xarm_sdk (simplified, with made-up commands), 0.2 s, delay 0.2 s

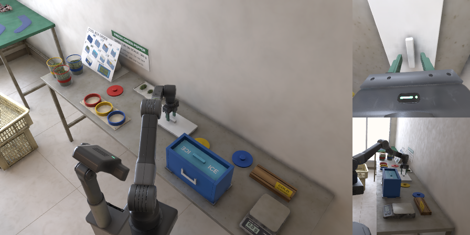R 758 209 856, 0 -1 -100, 96 -27 0, 50. Base. Camera -484 -436 2261, 63 31 -71, 44 -90 0
arm.set_servo_cartesian([757.8, 209.1, 855.8, -179.9, 0.4, 74.3])
arm.set_gripper_position(384)
base.move(0.0, 0.0, 0.0)

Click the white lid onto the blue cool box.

arm.set_servo_cartesian([758.0, 211.7, 841.4, -180.1, 0.4, 74.6])
arm.set_gripper_position(75)
